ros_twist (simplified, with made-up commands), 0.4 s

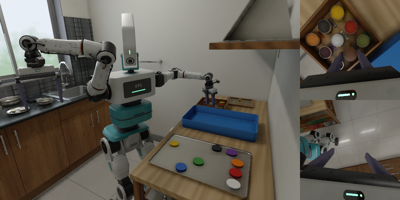R 138 -507 359, 0 0 -100, 0 -100 0, 128. L 205 701 60, 4 17 -98, 98 -22 1, 56. Base. Camera 1034 -586 614, -76 57 -32, 61 79 -3

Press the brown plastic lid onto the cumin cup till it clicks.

right_twist: {linear: {x: 0.000, y: 0.000, z: 0.000}, angular: {x: 0.00, y: 0.00, z: 0.00}}
right_gripper: {position: 0.128}
left_twist: {linear: {x: 0.000, y: 0.000, z: -0.017}, angular: {x: 0.00, y: 0.00, z: 0.00}}
left_gripper: {position: 0.047}
cmd_vel: {linear: {x: 0.000, y: 0.000}, angular: {z: 0.000}}
